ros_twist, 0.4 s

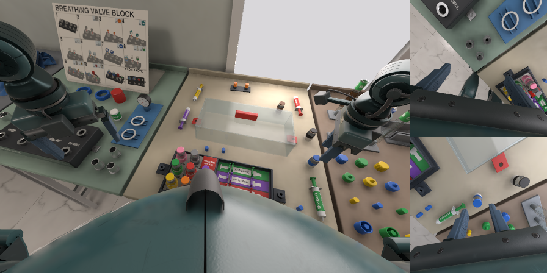R 348 -325 937, 1 0 -100, 87 -50 1, 42. L 325 269 998, -1 1 -100, 41 -91 -1, 110. Base. Head 0 52. Camera 104 0 1310, 62 0 -79, 0 -100 0

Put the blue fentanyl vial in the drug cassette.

right_twist: {linear: {x: 0.004, y: 0.014, z: -0.077}, angular: {x: 0.00, y: 0.00, z: 0.00}}
right_gripper: {position: 0.035}
left_twist: {linear: {x: 0.000, y: 0.000, z: 0.000}, angular: {x: 0.00, y: 0.00, z: 0.00}}
left_gripper: {position: 0.110}
cmd_vel: {linear: {x: 0.000, y: 0.000}, angular: {z: 0.000}}
head: {pan: 0.00, tilt: 0.00}
